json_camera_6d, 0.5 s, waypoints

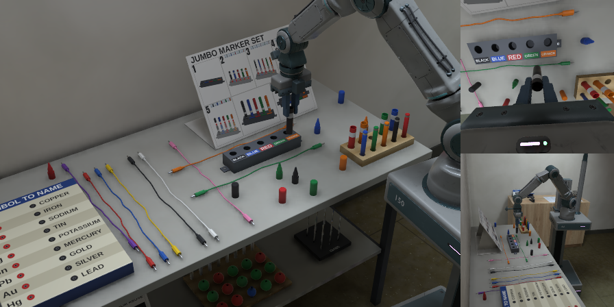R 175 -125 1723, 3 82 57, 85 -32 42, 19. Base. Camera 1055, -2 -82 -58
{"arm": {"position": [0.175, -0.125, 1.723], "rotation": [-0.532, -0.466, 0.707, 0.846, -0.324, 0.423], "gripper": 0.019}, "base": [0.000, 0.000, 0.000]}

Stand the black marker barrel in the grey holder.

{"arm": {"position": [0.015, -0.082, 1.712], "rotation": [-0.532, -0.469, 0.705, 0.846, -0.322, 0.424], "gripper": 0.000}, "base": [0.000, 0.000, 0.000]}
